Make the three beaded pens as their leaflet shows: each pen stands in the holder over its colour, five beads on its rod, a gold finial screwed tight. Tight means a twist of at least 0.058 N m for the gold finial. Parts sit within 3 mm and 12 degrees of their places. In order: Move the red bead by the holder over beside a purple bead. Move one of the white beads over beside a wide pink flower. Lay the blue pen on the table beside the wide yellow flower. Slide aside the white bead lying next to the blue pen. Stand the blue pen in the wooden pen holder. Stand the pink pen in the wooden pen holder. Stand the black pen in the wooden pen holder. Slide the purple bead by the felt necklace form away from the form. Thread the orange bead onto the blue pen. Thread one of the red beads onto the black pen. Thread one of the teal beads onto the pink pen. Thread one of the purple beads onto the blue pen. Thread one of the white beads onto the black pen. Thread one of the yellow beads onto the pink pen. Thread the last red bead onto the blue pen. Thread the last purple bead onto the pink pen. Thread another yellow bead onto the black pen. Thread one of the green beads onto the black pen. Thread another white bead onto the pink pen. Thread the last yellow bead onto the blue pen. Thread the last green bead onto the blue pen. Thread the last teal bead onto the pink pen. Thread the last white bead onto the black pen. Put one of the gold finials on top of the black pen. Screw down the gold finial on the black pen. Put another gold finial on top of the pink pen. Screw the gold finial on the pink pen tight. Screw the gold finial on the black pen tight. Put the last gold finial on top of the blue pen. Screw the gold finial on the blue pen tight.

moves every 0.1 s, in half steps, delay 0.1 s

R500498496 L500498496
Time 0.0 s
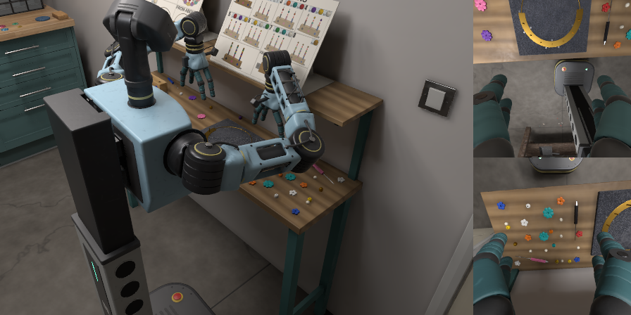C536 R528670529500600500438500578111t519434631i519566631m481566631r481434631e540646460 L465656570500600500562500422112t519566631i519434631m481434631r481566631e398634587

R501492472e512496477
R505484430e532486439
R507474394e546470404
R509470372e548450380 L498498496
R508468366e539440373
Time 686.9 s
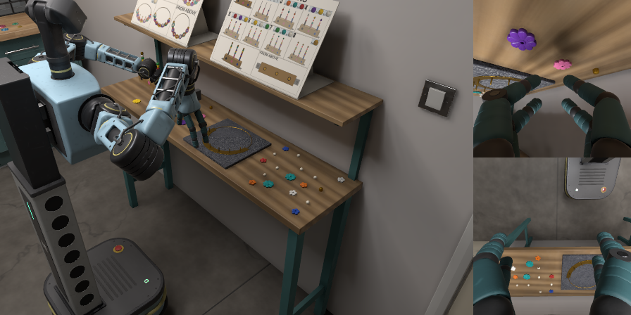C536 R463660503499600500433499574111t519434631i519566631m481566631r481434631e442632435 L447708638573568490513500599028t519522631i519478631m481478631r481522631e333650650

hold
hold
hold
hold
L527498529
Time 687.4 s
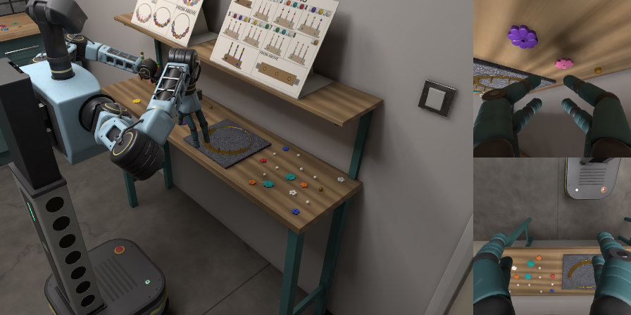C536 R463659503500600500433500574111t519434631i519566631m481566631r481434631e443632434 L447708638573568490513500599028t519522631i519478631m481478631r481522631e334650649

L556500564
L577500590
L587500597500500500500
L588498600
L583496593
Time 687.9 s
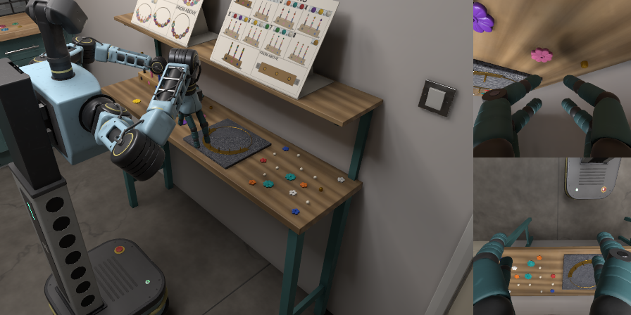C536 R463659503500600500433500574111t519434631i519566631m481566631r481434631e443632434 L458709650572568490514500599028t519522631i519478631m481478631r481522631e344653648

L558498564
L531498533
L509500513
hold
hold
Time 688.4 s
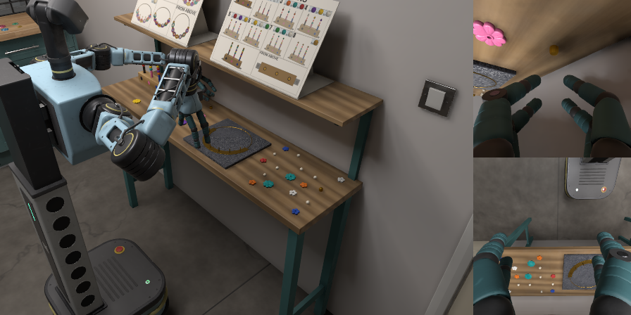C536 R464659503500600500433500574111t519434631i519566631m481566631r481434631e443632434 L470708662572568490514500599028t519522631i519478631m481478631r481522631e358658643

hold
L500518500499500490500
L502534500496500479500
L502546500495500473500
L502546502497500474500
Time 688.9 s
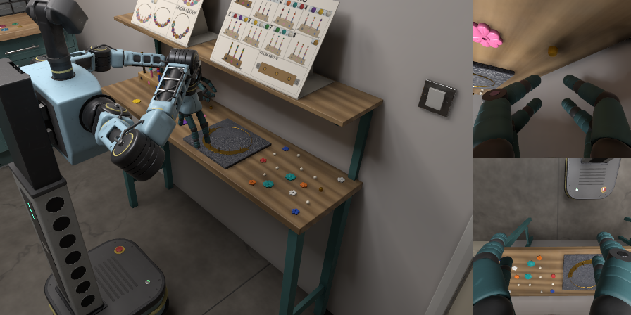C536 R464659503499600500433500574111t519434631i519566631m481566631r481434631e443632434 L470711662575565489514500599028t519522631i519478631m481478631r481522631e358660643

L500542502498498480500
L500534500
L500528500
L502520498500500496500
hold
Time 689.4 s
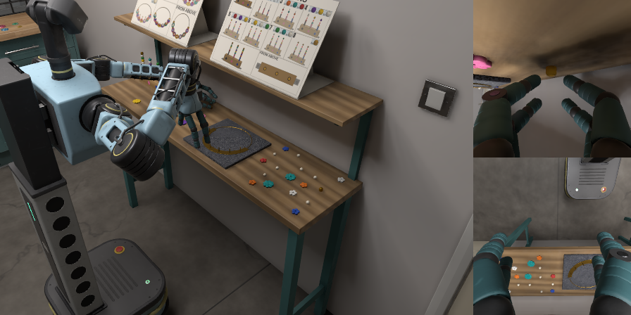C536 R463659503500600500433500574111t519434631i519566631m481566631r481434631e443632434 L471719663583555489513500599028t519522631i519478631m481478631r481522631e357670640

L500506498
hold
hold
hold
Lt500495500i500510500m500505500r500494500
hold
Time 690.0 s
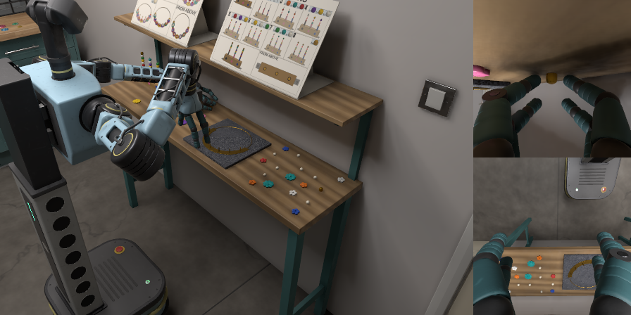C536 R463659503500600500433500574111t519434631i519566631m481566631r481434631e443632434 L471720663583554489514500599028t519522631i519478631m481478631r481522631e357671639

Lt500495500i500505500m500505500
Lt500495500i500504500m500505500r500494500
Lt500495500m500505500
Lt500499499i500503499m500502499r500497499
Lt500496498i500508497m500507497r500493497
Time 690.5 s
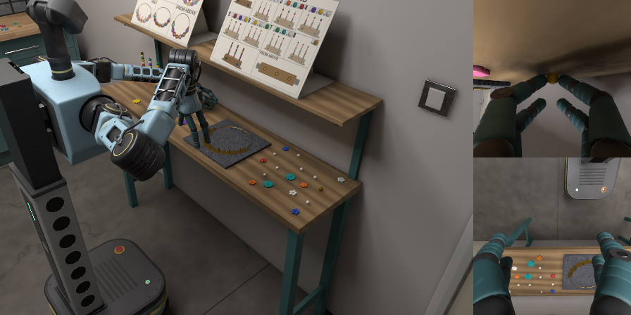C536 R463659503500600500433500574111t519434631i519566631m481566631r481434631e443632434 L471720663583554489514500599012t519514631i519486631m481485631r481514631e357671639

Lt500497499i500507498m500505498r500495498
Li500505499
hold
L496496500
L496486500
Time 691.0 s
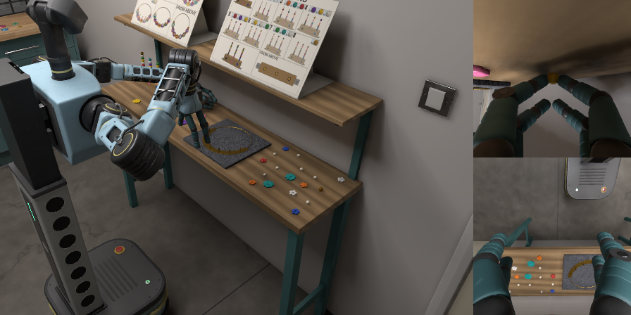C536 R463659503500600500433500574111t519434631i519566631m481566631r481434631e443632434 L471720663583554489514500599010t519514631i519488631m481490629r481508629e357671639

L490474501498500500500
L477458508498498500500
L458446516
L433440529500494498500
L412438539500492498500
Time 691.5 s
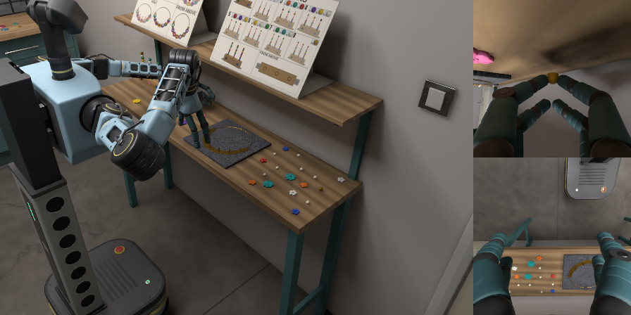C536 R464659503499600500433499574111t519434631i519566631m481566631r481434631e443632434 L467714664583554489512501599010t519514631i519488631m481491629r481508629e350666644

L397436548500492498500t500496499i500507498m500501500r500498500
L388436553498492498500i500507497m500502499r500498499
L386434555498492496500t500495498i500508497m500503499r500497499
L384434554498490496500t500494498i500509497m500504499r500497499
L384436552498490496500
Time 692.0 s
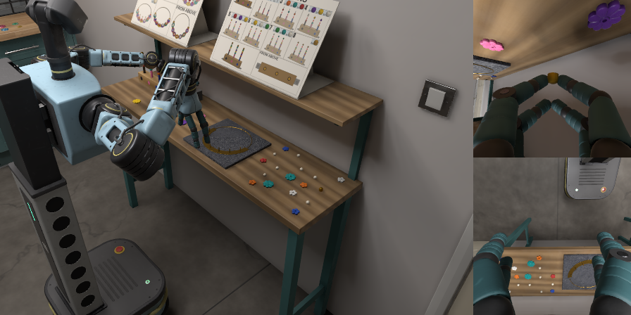C536 R463659503499600500433499574111t519434631i519566631m481566631r481434631e443632434 L449702674585553495506500600009t519513631i519488631m481492629r481507629e332661648

L384434552500490498500
L384436554500492498500
L386434555500492496500
L386436555500490496500
L386436555500490496500
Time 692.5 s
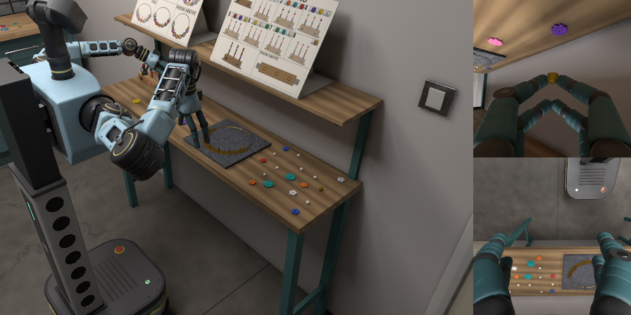C536 R463659503499600500433500574111t519434631i519566631m481566631r481434631e443632434 L423688686586551502498500600009t519513631i519488632m481493629r481506629e309654645

L386436557500490498500
L391440559498490498500
L404452571500490496500
L421468586500490496500
L441490605500490496500
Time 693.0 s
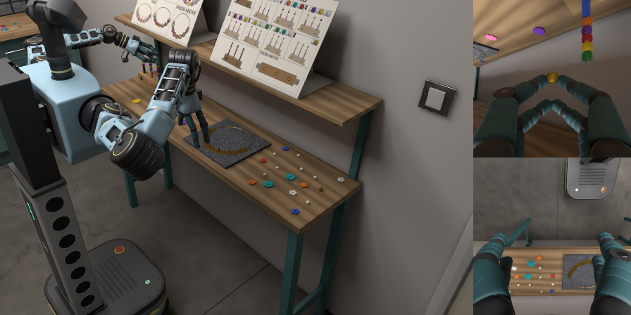C536 R463659503500600500433500574111t519434631i519566631m481566631r481434631e443632435 L401676699587549508490501600009t519513631i519488632m481493629r481506629e299650641

L458506618500490496500
L469516629500490498500
L475518626500490498500
L483514589500490498500
L491508545t500495499i500510496m500502499
